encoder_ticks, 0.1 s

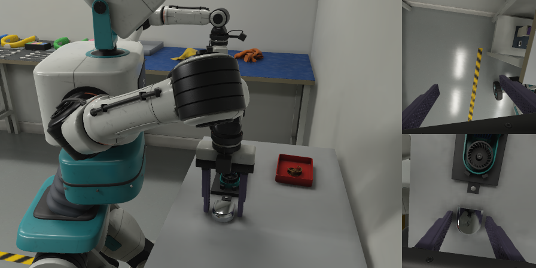R joints 124 38 -125 129 -76 64 5, 335 -155 839, 0 0 -100, 96 -27 0, 70. L joints -16 109 21 103 109 -90 19, 387 454 940, 0 0 -100, 0 -100 0, 128. Torso joints 268. Base. Camera 224 -868 1373, 7 90 -43, 100 -7 1
3454,2481,621,3517,1179,2781,2109,70,1871,3288,2287,3215,3286,1021,2261,128,268,0,0,2048

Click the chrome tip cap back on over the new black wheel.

3454,2483,620,3517,1178,2781,2108,40,1870,3288,2287,3215,3286,1021,2261,128,268,0,0,2048
